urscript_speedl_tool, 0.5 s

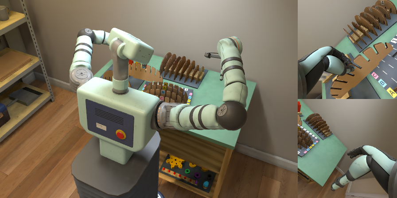R 326 717 974, 0 100 0, 45 0 89, 81, tips 13 -10 103, 18 89 104, 3 90 105. L -34 1021 1461, -1 100 -9, -38 -8 -92, 1, tips 13 -35 104, 17 -48 105, 4 -48 105. Base. Camera 1190, 0 67 74, 100 0 0

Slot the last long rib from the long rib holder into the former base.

speedl(in_tool([-0.001, 0.000, 0.000, 0.00, 0.00, 0.00]), a=5) # right
rq_move(0) # right
set_thumb([0.000, 0.000, 0.000]) # right
set_index([0.000, 0.000, 0.000]) # right
set_middle([0.000, 0.000, 0.000]) # right
speedl(in_tool([0.223, 0.011, 0.020, -0.23, 0.04, -0.06]), a=5) # left
rq_move(255) # left
set_thumb([0.000, 0.000, 0.000]) # left
set_index([0.000, 0.000, 0.000]) # left
set_middle([0.000, 0.000, 0.000]) # left
set_base([0.000, 0.000, 0.000])
